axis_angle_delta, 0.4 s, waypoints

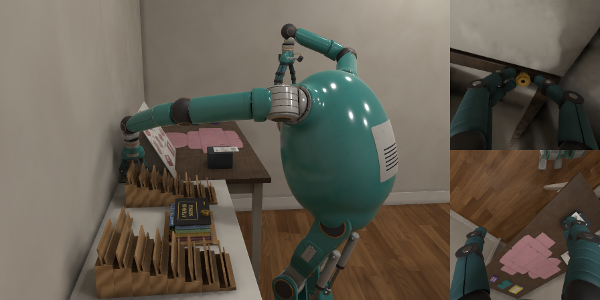R 386 -343 368, 1 0 -100, 0 100 0, 126, tips 0 -75 146, 12 74 147, -12 74 147. L 664 356 19, 14 -14 -98, 53 85 -4, 29, tips 0 24 146, 12 -22 147, -12 -22 147. Base. Camera -577 1273 576, 61 -74 -28, -77 -64 1

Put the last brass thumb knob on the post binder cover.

right position: 0.0 0.0 0.0
left position: -0.1 -0.2 -0.2; rotation: -0.74 0.61 -0.29 0.5; gripper: 0.3; thumb: 0.0 -1.7 -0.6; index: 0.0 1.3 -0.4; middle: 0.0 1.3 -0.4
base: 0.0 0.0 0.0
